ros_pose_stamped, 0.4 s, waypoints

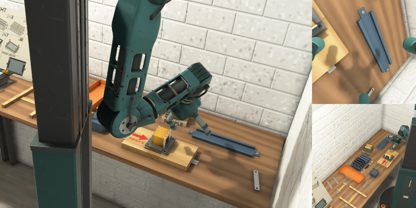R 261 221 143, 39 45 -80, 89 4 45, 121, tips 0 -69 153, 60 34 153, -59 34 153. Base. Camera 88 -767 794, 3 85 -52, 100 2 9
pose: {position: {x: 0.2605, y: 0.2206, z: 0.1428}, orientation: {x: -0.619, y: -0.720, z: -0.315, w: 0.000}}
gripper: {position: 0.1213}
thumb: {thumb_x: 0.0000, thumb_y: -0.0694, thumb_z: 0.1527}
index: {index_x: 0.0596, index_y: 0.0344, index_z: 0.1528}
middle: {middle_x: -0.0595, middle_y: 0.0343, middle_z: 0.1528}
base: {forward: 0.0000, left: 0.0000, turn_left: 0.000}

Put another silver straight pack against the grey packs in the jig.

pose: {position: {x: 0.3010, y: 0.2096, z: 0.1408}, orientation: {x: -0.383, y: -0.852, z: -0.330, w: -0.136}}
gripper: {position: 0.1215}
thumb: {thumb_x: 0.0000, thumb_y: -0.0700, thumb_z: 0.1524}
index: {index_x: 0.0597, index_y: 0.0343, index_z: 0.1529}
middle: {middle_x: -0.0596, middle_y: 0.0343, middle_z: 0.1529}
base: {forward: 0.0003, left: 0.0000, turn_left: 0.000}
